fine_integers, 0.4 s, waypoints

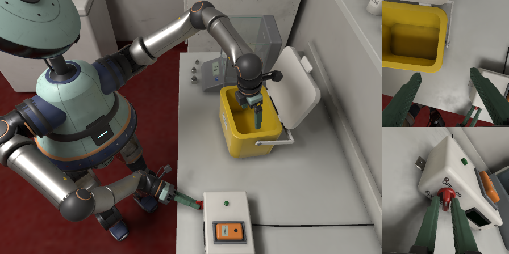R 495 103 39, 85 42 -31, 51 -51 69, 18. L 490 364 327, 9 20 -98, 91 -42 -1, 80. Camera 747 -179 1030, -42 42 -80, 72 70 0
49545,10287,3915,19138,14248,17069,1805,48977,36355,32732,-25343,-16169,-2733,8000

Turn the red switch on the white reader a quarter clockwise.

49729,10366,3814,19138,14250,17076,0,48981,36358,32771,-25348,-16172,-2733,8000
